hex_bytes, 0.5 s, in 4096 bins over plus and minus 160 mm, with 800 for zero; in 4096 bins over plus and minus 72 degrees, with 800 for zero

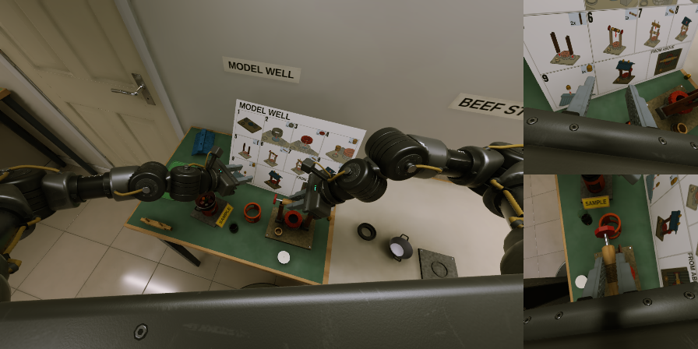R 85 533 264, -57 81 16, 27 0 96, 16. L -59 566 386, 64 56 53, 63 2 -78, 46. Base. Camera 707, 0 83 56, 100 0 0

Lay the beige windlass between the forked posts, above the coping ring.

76384D85B7FF7FE808FFF80080080080080080095D800800800
